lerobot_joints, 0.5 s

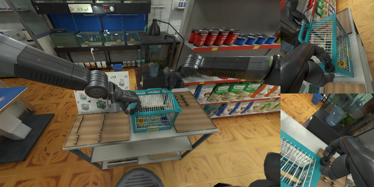R joints 118 50 -122 104 74 -52 57, 532 -239 246, 0 0 -100, 100 7 0, 27, tips 15 26 125, 24 67 125, 6 68 125, -10 40 66, -22 39 59. L joints 137 22 -137 123 105 -14 20, 359 9 246, 0 0 -100, -42 91 0, 27, tips 15 -26 124, 23 -68 125, 6 -68 125, -10 -40 66, -22 -39 59. Torso joints 380. Base. Head -5 43. Camera 75 -9 628, 73 -6 -68, -9 -100 0
{"right_j1.pos": 118.3, "right_j2.pos": 49.8, "right_j3.pos": -122.4, "right_j4.pos": 104.0, "right_j5.pos": 73.7, "right_j6.pos": -52.3, "right_j7.pos": 57.5, "right_grip.pos": 28, "right_thumb_x.pos": 15.0, "right_thumb_y.pos": 25.9, "right_thumb_z.pos": 124.6, "right_index_x.pos": 23.8, "right_index_y.pos": 67.3, "right_index_z.pos": 125.3, "right_middle_x.pos": 6.2, "right_middle_y.pos": 67.6, "right_middle_z.pos": 125.2, "right_ring_x.pos": -9.7, "right_ring_y.pos": 40.0, "right_ring_z.pos": 65.6, "right_little_x.pos": -21.5, "right_little_y.pos": 39.3, "right_little_z.pos": 59.3, "left_j1.pos": 136.7, "left_j2.pos": 21.8, "left_j3.pos": -137.4, "left_j4.pos": 122.8, "left_j5.pos": 104.9, "left_j6.pos": -14.0, "left_j7.pos": 20.2, "left_grip.pos": 28, "left_thumb_x.pos": 14.8, "left_thumb_y.pos": -25.9, "left_thumb_z.pos": 124.2, "left_index_x.pos": 23.5, "left_index_y.pos": -67.9, "left_index_z.pos": 125.0, "left_middle_x.pos": 6.3, "left_middle_y.pos": -67.7, "left_middle_z.pos": 125.4, "left_ring_x.pos": -9.8, "left_ring_y.pos": -40.2, "left_ring_z.pos": 65.9, "left_little_x.pos": -21.7, "left_little_y.pos": -39.3, "left_little_z.pos": 59.1, "t1.pos": 380.3, "forward.pos": 0.0, "left.pos": 0.0, "turn_left.pos": 0.0, "pan.pos": -4.9, "tilt.pos": 43.0}

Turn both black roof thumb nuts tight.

{"right_j1.pos": 116.9, "right_j2.pos": 51.7, "right_j3.pos": -121.1, "right_j4.pos": 101.7, "right_j5.pos": 80.7, "right_j6.pos": -47.3, "right_j7.pos": 40.4, "right_grip.pos": 28, "right_thumb_x.pos": 14.9, "right_thumb_y.pos": 25.2, "right_thumb_z.pos": 124.6, "right_index_x.pos": 23.7, "right_index_y.pos": 67.1, "right_index_z.pos": 125.3, "right_middle_x.pos": 6.1, "right_middle_y.pos": 67.0, "right_middle_z.pos": 125.2, "right_ring_x.pos": -9.8, "right_ring_y.pos": 40.1, "right_ring_z.pos": 65.8, "right_little_x.pos": -21.0, "right_little_y.pos": 39.6, "right_little_z.pos": 58.6, "left_j1.pos": 141.4, "left_j2.pos": 16.6, "left_j3.pos": -140.9, "left_j4.pos": 126.1, "left_j5.pos": 74.3, "left_j6.pos": -13.2, "left_j7.pos": 64.2, "left_grip.pos": 28, "left_thumb_x.pos": 14.7, "left_thumb_y.pos": -26.0, "left_thumb_z.pos": 124.2, "left_index_x.pos": 23.5, "left_index_y.pos": -68.0, "left_index_z.pos": 125.0, "left_middle_x.pos": 6.3, "left_middle_y.pos": -67.8, "left_middle_z.pos": 125.4, "left_ring_x.pos": -9.8, "left_ring_y.pos": -40.2, "left_ring_z.pos": 66.0, "left_little_x.pos": -21.1, "left_little_y.pos": -39.1, "left_little_z.pos": 58.2, "t1.pos": 381.6, "forward.pos": 0.0, "left.pos": 0.0, "turn_left.pos": 0.0, "pan.pos": -4.9, "tilt.pos": 42.9}
